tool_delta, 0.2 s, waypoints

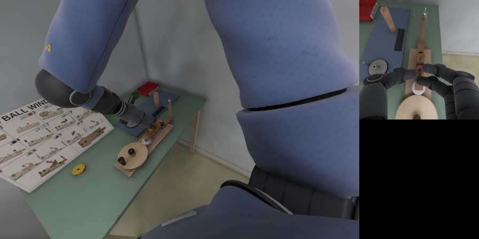R -161 424 420, 29 83 48, 86 0 -51, 4, tips 0 -16 158, 15 16 161, -15 5 159. Base. Camera 577, 0 70 71, 100 0 0

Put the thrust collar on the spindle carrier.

R510505512500500501496t500502499i500496498m500500500
